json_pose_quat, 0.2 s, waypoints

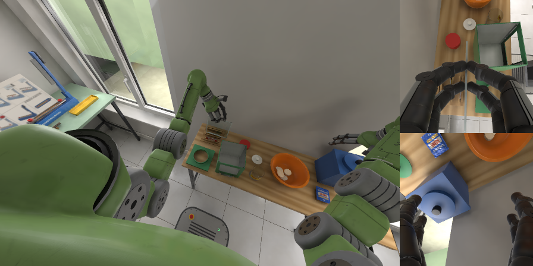R 636 -514 311, 18 -10 -98, 47 89 0, 126, tips 18 -74 147, 18 74 147, -18 74 147, -18 -74 147. L 602 101 308, 4 -54 -84, -100 -4 -2, 0, tips 18 7 146, 18 -6 146, -18 -8 146, -18 8 146. Base. Head 22 55. Camera 107 26 866, 53 22 -82, 38 -93 0
{"right": {"position": [0.636, -0.514, 0.311], "rotation": [0.100, 0.238, 0.966, -0.025], "gripper": 0.126, "thumb": [0.018, -0.074, 0.147], "index": [0.018, 0.074, 0.147], "middle": [-0.018, 0.074, 0.147], "ring": [-0.018, -0.074, 0.147]}, "left": {"position": [0.602, 0.101, 0.308], "rotation": [0.186, 0.689, -0.668, 0.210], "gripper": 0.000, "thumb": [0.018, 0.007, 0.146], "index": [0.018, -0.006, 0.146], "middle": [-0.018, -0.008, 0.146], "ring": [-0.018, 0.008, 0.146]}, "base": [0.000, 0.000, 0.000], "head": [0.387, 0.953]}

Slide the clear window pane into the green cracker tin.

{"right": {"position": [0.632, -0.514, 0.313], "rotation": [0.101, 0.238, 0.966, -0.025]}, "left": {"position": [0.599, 0.097, 0.316], "rotation": [0.184, 0.689, -0.669, 0.211], "thumb": [0.018, 0.005, 0.145], "index": [0.018, -0.003, 0.144], "middle": [-0.018, -0.004, 0.145], "ring": [-0.018, 0.003, 0.144]}}
